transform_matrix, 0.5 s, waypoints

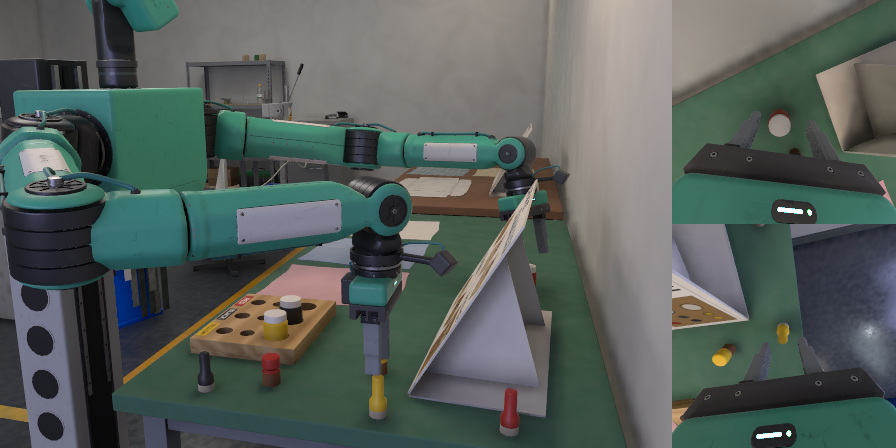R 629 -296 888, 1 0 -100, 0 -100 0, 40. L 832 279 898, 21 -15 -97, -59 -81 0, 68. Base. Camera 803 -1066 1250, -28 94 -22, 96 28 -2
right matrix: 1.000 -0.002 0.006 0.629 -0.002 -1.000 0.003 -0.296 0.006 -0.003 -1.000 0.888; gripper: 0.040
left matrix: 0.782 -0.587 0.210 0.832 -0.567 -0.809 -0.151 0.279 0.259 -0.001 -0.966 0.898; gripper: 0.068
base: 0.000 0.000 0.000

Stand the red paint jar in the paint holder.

right matrix: 1.000 -0.001 0.006 0.629 -0.001 -1.000 0.002 -0.296 0.006 -0.002 -1.000 0.888
left matrix: 0.787 -0.580 0.210 0.824 -0.561 -0.814 -0.149 0.288 0.258 -0.001 -0.966 0.847
